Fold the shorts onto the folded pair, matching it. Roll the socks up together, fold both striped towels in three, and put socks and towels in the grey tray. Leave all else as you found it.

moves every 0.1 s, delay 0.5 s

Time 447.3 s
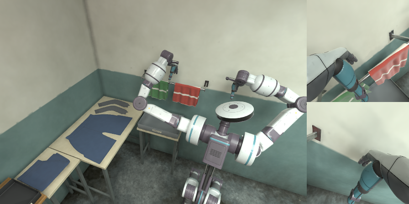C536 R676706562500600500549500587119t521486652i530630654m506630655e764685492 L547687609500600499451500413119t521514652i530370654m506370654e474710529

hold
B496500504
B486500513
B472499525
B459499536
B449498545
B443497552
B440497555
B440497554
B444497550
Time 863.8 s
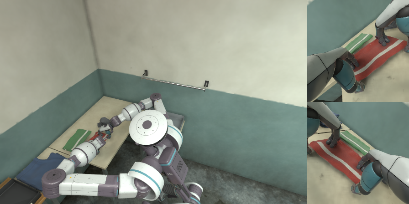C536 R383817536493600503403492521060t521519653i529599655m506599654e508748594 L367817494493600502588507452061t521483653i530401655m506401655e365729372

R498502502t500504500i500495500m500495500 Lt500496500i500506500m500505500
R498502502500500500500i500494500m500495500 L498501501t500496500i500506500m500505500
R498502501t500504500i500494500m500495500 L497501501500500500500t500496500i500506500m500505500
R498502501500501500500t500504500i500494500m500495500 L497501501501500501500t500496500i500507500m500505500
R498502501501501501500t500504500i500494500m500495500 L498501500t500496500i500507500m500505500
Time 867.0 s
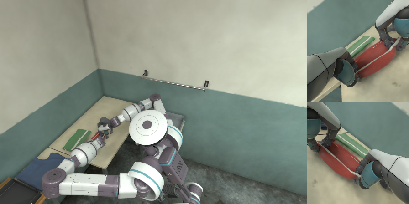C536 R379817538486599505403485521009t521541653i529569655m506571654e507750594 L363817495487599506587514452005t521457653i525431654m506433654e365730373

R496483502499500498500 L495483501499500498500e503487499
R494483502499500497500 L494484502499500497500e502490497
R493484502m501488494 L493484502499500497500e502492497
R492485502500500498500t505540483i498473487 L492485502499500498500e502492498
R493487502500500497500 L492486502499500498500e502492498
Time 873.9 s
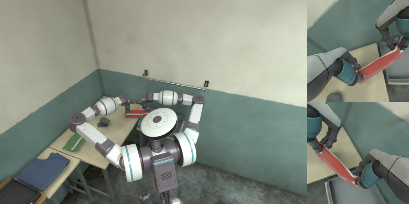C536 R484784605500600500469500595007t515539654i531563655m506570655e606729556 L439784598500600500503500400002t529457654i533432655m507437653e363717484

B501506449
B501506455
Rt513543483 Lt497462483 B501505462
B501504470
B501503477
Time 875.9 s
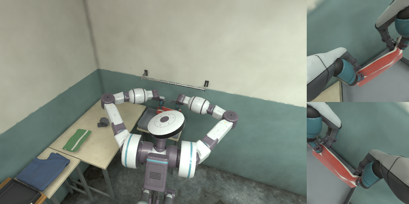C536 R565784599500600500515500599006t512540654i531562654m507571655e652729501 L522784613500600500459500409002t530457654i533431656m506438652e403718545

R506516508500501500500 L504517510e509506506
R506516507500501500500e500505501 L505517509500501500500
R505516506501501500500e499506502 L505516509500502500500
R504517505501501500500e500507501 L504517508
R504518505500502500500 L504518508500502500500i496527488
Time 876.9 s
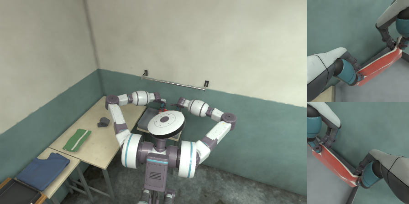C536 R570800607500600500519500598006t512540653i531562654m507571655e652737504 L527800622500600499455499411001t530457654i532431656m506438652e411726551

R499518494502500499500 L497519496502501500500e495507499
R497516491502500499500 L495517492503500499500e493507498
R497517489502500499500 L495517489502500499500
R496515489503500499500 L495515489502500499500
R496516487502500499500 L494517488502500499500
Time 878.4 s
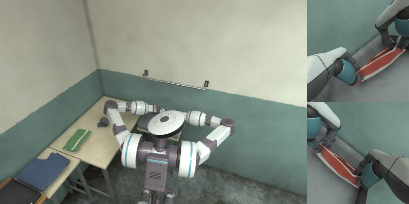C536 R567826596504599509522490597006t512541653i531562655m507571656e654750502 L525826612504600509452510413001t528456654i529431656m507438653e404740550

R498508491500500500500 L495507492
R498506493 L496506494
R499503495 L498504496
hold
hold
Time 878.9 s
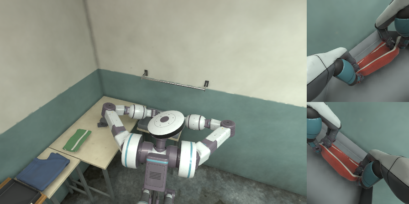C536 R565832588504599511522488597006t512541653i531562655m507571656e655754501 L522831604504599512452512413001t528456654i528431656m507438653e399745548

R501502500 L499501501
R501504500t513534488i498484493m499490495 L499503501t497470488i501520491m500502498
R500504499t510507497i499511501m498507498 L499504500t495496497i501497498m499484501
R500503499t510482501i499529501m499518499 L498503499t493521500i501476499m499474502
R500502499499500500500t510476500i500533499m499524499 L498502499499500500500t492529500m500469501
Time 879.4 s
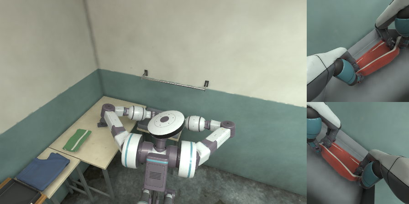C536 R564833586504599511522488597006t512541653i531562655m507571656e655755501 L521833602504599512452512413001t528456654i528431656m507438653e398746547

R500501498498500501500t506473500i500530498m500524500 L499501498498500501500t494531500i500473499m500477501
R499500498498500501500t501486499i500515498m500513500 L500500498497500501500t498515499i500487499m500487500
R499500498498500501500t500497500i500504500m500504500 L500500498497500501500t500503500i500495500e504493502
R499500498498500501500 L499500497t501497500
R499500497498500501500i500498501e499494501 L499500497499500501500
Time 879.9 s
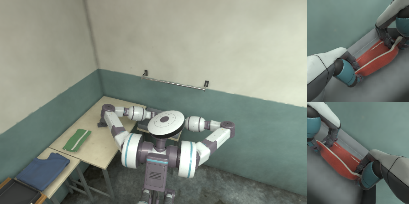C536 R564834586504599511522488597026t519535653i530579656m506582654e655756501 L521834602504599511452512413024t524463653i530418655m506419654e398747547

Re499495501 L499499497
R499499497499500500500i500499500 L499499498499500500500
R499501497 L499501497498500500500
R499500498499500500500 L499500498
R499500497 L499500498
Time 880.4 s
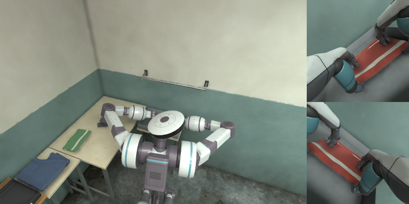C536 R563835585502600507522493597062t522517654i530599655m506599655e655755501 L520835601502600507452508412061t521483653i530402655m506402654e399745547

R499500497499500501500 L499500497499500501500
R499500497 L499500497
R499500497499500500500 L500500497
R499500497 L499500497
R498500497 L499500497499500500500
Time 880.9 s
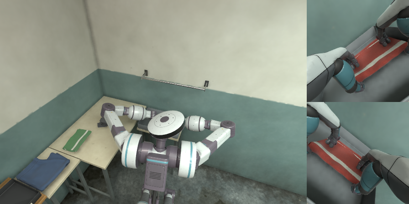C536 R563835583502600506522494597061t522517654i530598655m506599655e655755501 L520835599502600505452506412060t521482653i530402655m506402654e398745547

R499500497 L499500497
R499500497499500500500 L499500497
R499500497 L499500497
R499500498
L500500499
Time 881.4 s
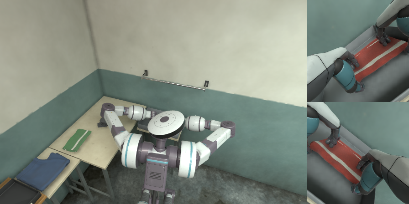C536 R562835582502600504522495597061t522517654i530598655m506599655e655755500 L519835598501600504452505412060t521482653i530402655m506402654e398744547

hold
hold
hold
R500494500 L499493500t500504500i500497500m500497500
R500486500 L499485500t500507500i500493500m500493500
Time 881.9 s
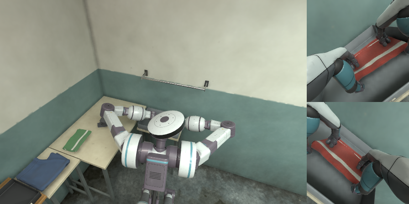C536 R562835580502600504522496597061t522517654i530598655m506599655e655755500 L519835596501600504452504412060t521482653i530402655m506402654e397744547

R500476500500500501500e503486497 L500476501t500510500i500490500m500490500e498484498
R500469500e503482497 L499470501499501500500t500511500i500489500m500489500e497480496
R501462501e502481497 L494462501499503500500t500512500i500489500m500489500e492477491
R501460502499500500500e502479497 L488458501499505500500t500512500i500489500m500489500e484476488
R501462503e502479497 L480459501499507501500t500512500i500489500m500488500
R502467503499500500500e500483498 L471464501498508501500t500511500i500490500m500488500
R503472504e501485497 L465468501498508501500t500511499i500491499m500489500
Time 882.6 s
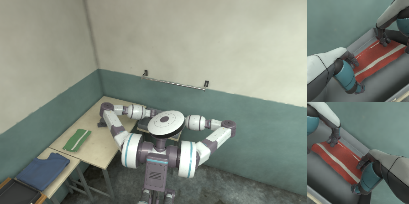C536 R562827580501600504522496597061t522517654i530598655m506599655e656750499 L519827597502600504452504412076t521490653i530394655m506394654e396739545

R504476504499499500500 L462472501498509501500i500493499m500492500
R504482503 L459478501498510501500
R503486503499500500500 L456483501498511501500
R503489503499500500500 L454486501499511501500
R503490503 L454488500499511501500e474506471
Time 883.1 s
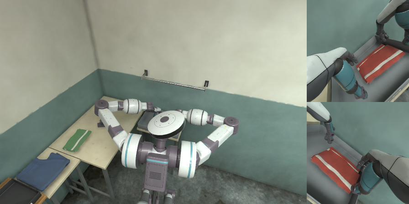C536 R563807582501600503522497597061t522517654i530598655m506599655e657740497 L508806597501600502442502418112t521509653i530376655m506376655e383728535

R503491503 L454489499498512501500e476507472
R503492502500499500500 L453490499498512502500e479508474
R503494502 L452492500499511502500
R503495502499499500500 L453493499499510502500
R502495502 L453494499498510502500
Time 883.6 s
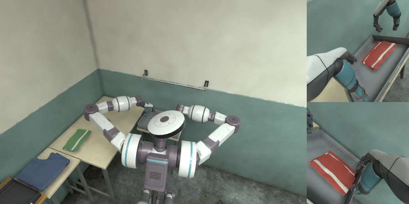C536 R565799583500600501521499598061t522517654i530598655m506599655e658737496 L485795597499600500427500431119t521514652i530370654m506370655e367730518

R502496502 L452495498498511502500
R502496502 L452496498498511501500e489506481
R502496502500499500500 L452496497498510502500e490503482
R502497501 L452497497499510502500
R502497501 L452498497499511502500
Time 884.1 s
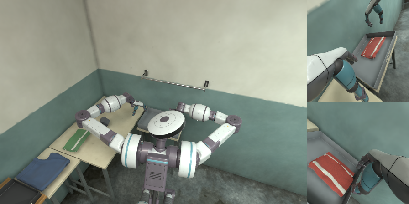C536 R566795584500600501520499598061t522517654i530598655m506599655e659735495 L459790597497600500414497448119t521514652i530370654m506370655e356736505

R501498501 L452500496498511502500
R501498501499499500500 L452501496498511502500
R501498501 L452502495499511502500
R501498501 L452503493499510502500
R501498500 L453504492499510502500
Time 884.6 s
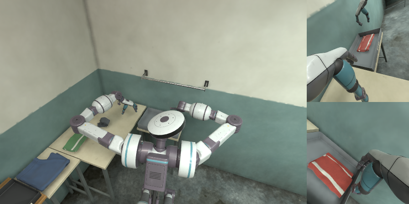C536 R567793585500600501519499598061t522517654i530598655m506599655e659735494 L433787595495600499406495467119t521514652i530371654m506370655e351740495

R501499500 L453505492499510502500
R501499500 L453507492499510502500
R501499501 L453508492499510502500
R501499501e500500501 L453509492499511502500e499499496
Re501497499 L454511493499511502500
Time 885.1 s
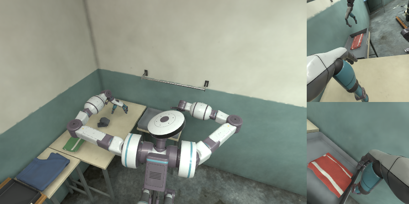C536 R568792585500600500518500598061t522517654i530598655m506599655e659734494 L408788592494600500401494487119t521514652i530371654m506370655e348744488

R501500500 L461514496499510502500e501500502
L469517498499508502500e501499504
L480516500499505502500e502499504
L489516500499503502500e500502503
L496508501e500500502
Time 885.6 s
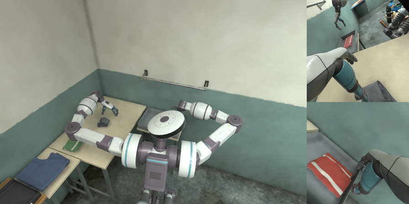C536 R568791586500600500518500598061t522517654i530598655m506599655e659734494 L385791588493600501400493505119t521514652i530371654m506370655e346745484

L498502500
hold
hold
hold
hold
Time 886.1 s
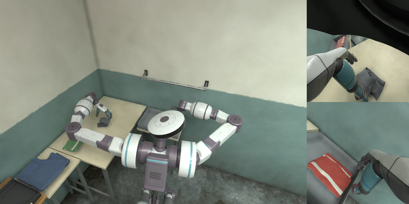C536 R569791586500600500518500598061t522517654i530598655m506599655e659733494 L370799587492600502402492518119t521514652i530371654m506370655e347745485

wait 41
L500502500500499500500
L500504500500497500500
L500507500500495500500
L500510501500494500500
L500514500500492500500
L500517500500491500500
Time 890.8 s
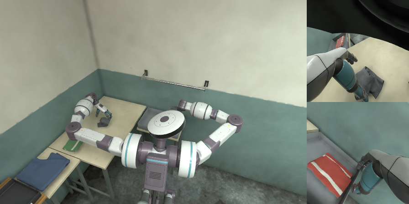C536 R569791586500600500518500598061t522517654i530598655m506599655e659733494 L370799587491600502402491518119t521514652i530371654m506370655e346745485

L499519500500492500500
L500519500501494500500
L500518500501497500500
L500516500
L500512500
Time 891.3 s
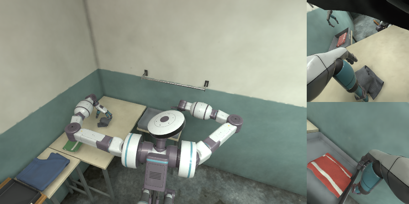C536 R569791586500600500518500598061t522517654i530598655m506599655e659733494 L370805587491600500401491507119t521514652i530371654m506370655e346747483

L500509500
hold
hold
hold
hold
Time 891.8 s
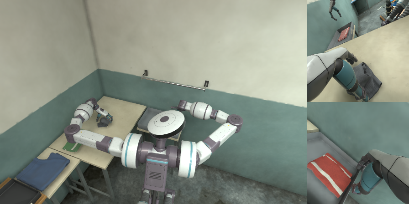C536 R569791586500600500518500598061t522517654i530598655m506599655e659733494 L370814587490600500400490499119t521514652i530371654m506370655e345748481

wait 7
Lt500494501i500504501m500502500
Lt500491501i500507501m500505500
L500500500500500501500t500491501i500507501
Lt500493500i500505500m500505500
Lt500494500i500504500m500505500
Lt500494500i500504500m500505500
L501500500500500501500t500494500i500504500m500505500
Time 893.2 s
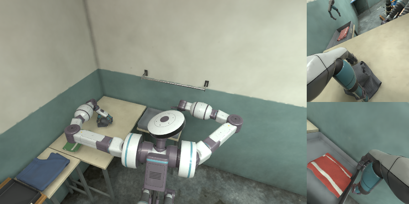C536 R569791586500600500518500598061t522517654i530598655m506599655e659733494 L370816587490600500400490499119t521511653i530373654m506371654e345748481

Lt500493500i500504500m500505500
Lt500494500i500504500m500505500
Lt500494500i500504500m500505500
L500500500500500501500t500495500i500504500m500505500
Lt500495500i500504500m500505500
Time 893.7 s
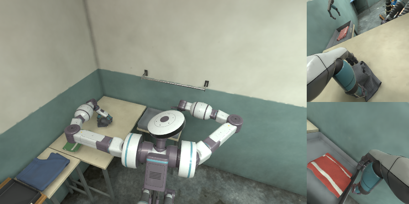C536 R569791586500600500518500598061t522517654i530598655m506599655e659733494 L370816587489599500401489499099t521499653i530382655m506379654e345748481

Lt500496500i500504500m500505500
Lt500496500i500504500m500505500
L500500500500500501500t500496500i500504500m500505500
Lt500496500i500504500m500505500
L500500500500500501500i500504500m500505500
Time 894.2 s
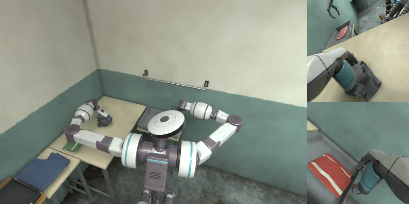C536 R569791586500600500518500598061t522517654i530598655m506599655e659733494 L370816587488599500401488499085t521491653i530387655m506385654e345748481

Lt500497500i500504500m500505500
L500500500500500501500t500497500i500505500m500505500
Lt500497500i500505500m500505500
L501500500500500501500t500497500i500505500m500505500
L501501500500500502500t500497500i500505500m500505500
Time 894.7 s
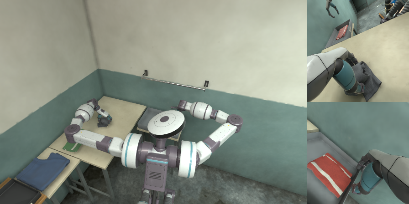C536 R569791586500600500518500598061t522517654i530598655m506599655e659733494 L370816587487599500401487499071t521485653i530394655m506394654e345748481

Lt500497500i500505500m500505500
L500500500500500501500t500497500i500505500m500505500
L500500500500500501500t500497500i500505500m500505500
L501500499500500502500t500497500i500506500m500505500
Lt500496500i500506500m500505500
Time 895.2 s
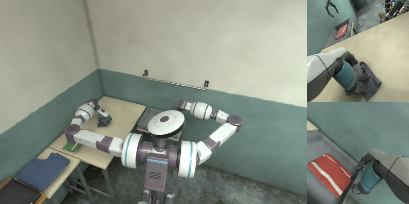C536 R569791586500600500518500598061t522517654i530598655m506599655e659733494 L370816587485599500401485499061t521482653i530400655m506400655e345748481

L500500500500500502500i500506500m500505500
L500500500500500502500t500496500i500506500m500505500
L501500500500500502500t500496500i500506500m500505500
L500501500500500502500t500496500i500506500m500505500
L500501500500500503500t500496500i500506500m500505500
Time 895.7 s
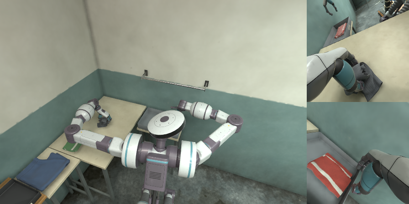C536 R569791586500600500518500598061t522517654i530598655m506599655e659733494 L370816587482598500402482499050t521478653i530407655m506407655e345748481

L501500500499500503500t500496500i500506500m500505500
L501500500499500503500t500495500i500506500m500505500
L501501500500500503500t500495500i500507500m500505500
Lt500495500i500507500m500505500
L500500500t500495500i500507500m500505500
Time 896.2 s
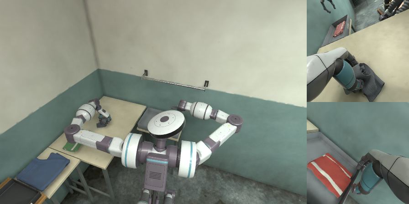C536 R569791586500600500518500598061t522517654i530598655m506599655e659733494 L370816587478598500402478499036t521473653i530417655m506415655e345748481

Lt500494500i500508499m500505500
Lt500494500i500508499m500506500
Lt500493499i500508499m500506499
Lt500495499i500507499m500506499
Lt500497499i500503499m500506499
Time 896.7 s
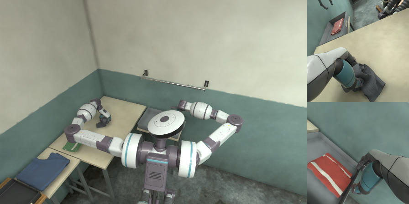C536 R569791586500600500518500598061t522517654i530598655m506599655e659733494 L370816587474596500404474499023t521468653i530426655m506423655e345748482

Lm500505500
Lm500505500
Lm500506499
Lm500506499
Lt500494499i500503499m500502499
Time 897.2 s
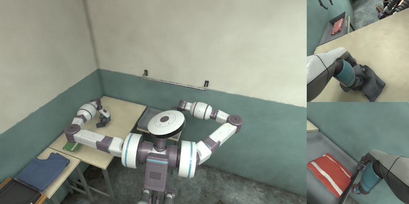C536 R569791586500600500518500598061t522517654i530598655m506599655e659733494 L370816587474597500403474499014t521466654i530433656m506430655e345748482

Lt501489498i500506498m500502499
Lt501484497i500509497m500503498
Lt501482496i499510497m501505498
hold
Li499510497
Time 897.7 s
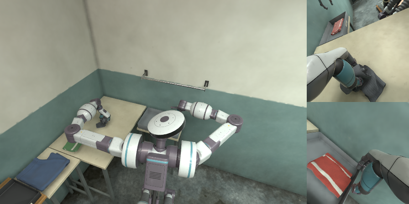C536 R569791586500600500518500598061t522517654i530598655m506599655e659733494 L370816587474597500403474499013t521467654i530432655m506435655e345748482

L498498500t501483496m500506497
L496493500
L493486500i500510496
L492480500
L493473499500499500500
L496468500500498499500m501506498
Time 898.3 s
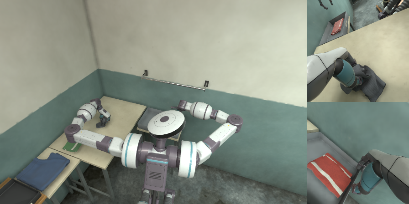C536 R569791586500600500518500598061t522517654i530598655m506599655e659733494 L370816587474597500403474499010t521465654i529434655m506434655e345748482

L502464501500497499500
L507464501500496499500
L512466502500495498500m500506497
L517468503500494498500
L522474504500493498500
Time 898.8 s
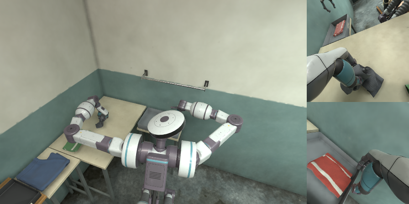C536 R569791586500600500518500598061t522517654i530598655m506599655e659733494 L367806587474597500403474498010t522464654i530434655m506435655e345747481

L528482505500492497500
L532490506500490497500
L534496506500489498500
L535498507501489499500
L536498507501490499500
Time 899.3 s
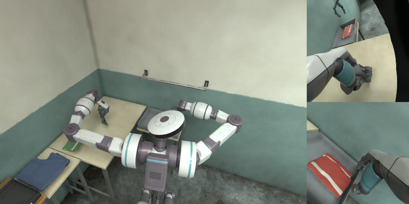C536 R569791586500600500518500598061t522517654i530598655m506599655e659733494 L374786588478598498403478488009t521464654i530434655m506435655e345745482

L536499507501491498500
L536500507501492498500t502483496
L536500507501492498500
L536499507501492498500
L536499507501492499500
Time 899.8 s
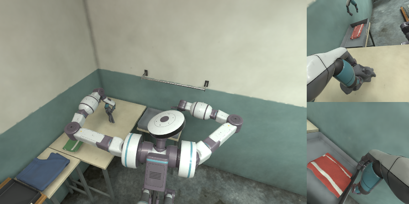C536 R569791586500600500518500598061t522517654i530598655m506599655e659733494 L393783591481598494407480469009t521464654i530434655m506435655e347744485

L536500507501492499500
L536500506501492498500
L535500506501492498500
L535499506501492499500
L536499506501492499500
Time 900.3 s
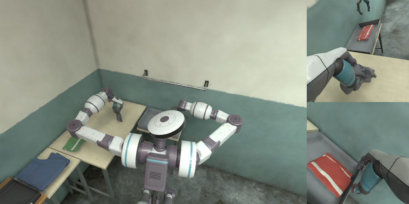C536 R569791586500600500518500598061t522517654i530598655m506599655e659733494 L411782595484599493412483456009t520464654i530434655m506435655e348744490

L537500506501491499500
L536500505501491498500
L536500504501492498500
Re500500501 L536501504501491499500e511463511
L537501504501491499500e512461512
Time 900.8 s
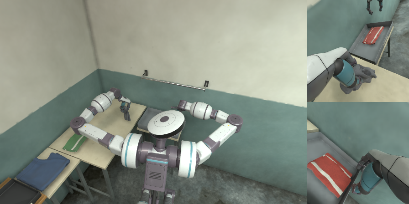C536 R569791586500600500518500598061t522517654i530598655m506599655e659733494 L431782598487599491420484443009t520464654i530434655m506435655e352743498

L540501503502489499500e514465514
L543502503502489499500
L539503503501491499500
L536506503501492499500
L535506502502492499500e518491520
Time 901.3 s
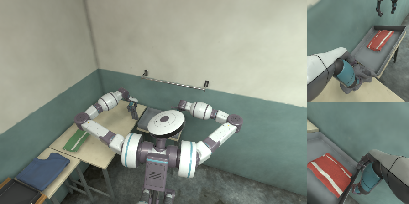C536 R569791586500600500518500598061t522517654i530598655m506599655e659733494 L449783601490599490428486431009t520464654i530434655m506435655e357740507

L535507502502491499500e518490519
L535509502502489499500e519493520
L531515502501490499500e518496519
L524520502501491499500
L515524502501493499500
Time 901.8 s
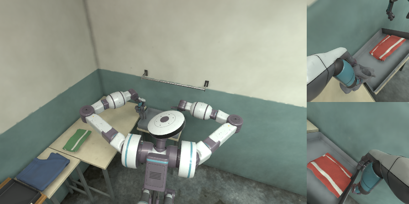C536 R568791586500600500518500598061t522517654i530598655m506599655e659733494 L473785602493599491443489418009t520464654i530434655m506435655e368728519

L508526501501496500500
L504522501501498500500
L502517500e502505503
L501509500e501501501
Le500500500
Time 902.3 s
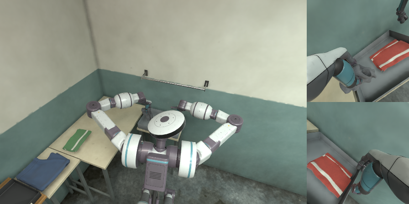C536 R569791586500600500518500598061t522517654i530598655m506599655e659733494 L487793603496600491457490410009t519464654i530434655m506435655e376725527

L500500500
hold
L500500500500499500500
L500500500
hold
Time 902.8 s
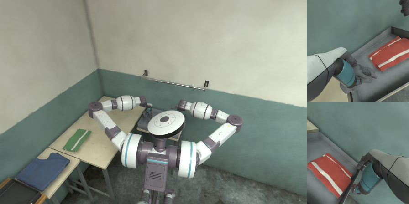C536 R569791586500600500518500598061t522517654i530598655m506599655e659733494 L489802604496600492460491409009t519464654i530434655m505435655e378729530

hold
hold
hold
hold
hold
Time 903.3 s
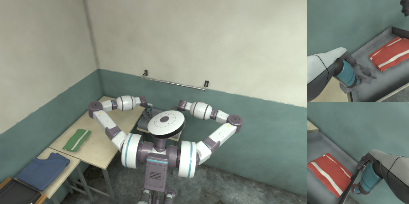C536 R569791586500600500518500598061t522517654i530598655m506599655e659733494 L489802604496600492460491409009t519464654i530434655m505435655e378729530

hold
hold
L500503500
L500506501
L500510502
